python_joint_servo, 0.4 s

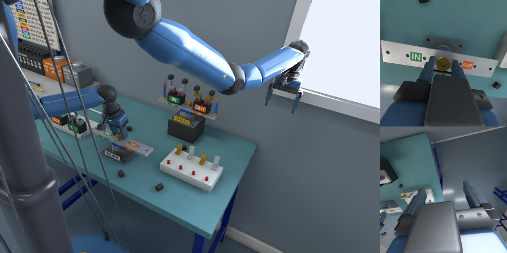R joints 28 51 56 0 -107 -29, 625 -511 318, 0 0 -100, 0 -100 0, 94. L joints -36 -18 114 -9 -83 36, 338 73 105, 27 0 -96, 0 -100 0, 44. Torso joints 837. Base. Camera -370 -573 779, 77 34 -55, 46 -88 10
right.servo_j([0.497, 0.893, 0.981, 0.000, -1.875, -0.498])
right.gripper.move(0.094)
left.servo_j([-0.626, -0.309, 1.983, -0.160, -1.456, 0.624])
left.gripper.move(0.044)
torso.move(0.837)
base.move(0.000, 0.000, 0.000)

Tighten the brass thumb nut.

right.servo_j([0.497, 0.896, 0.974, 0.000, -1.871, -0.497])
left.servo_j([-0.593, -0.272, 1.975, -0.116, -1.540, 0.614])
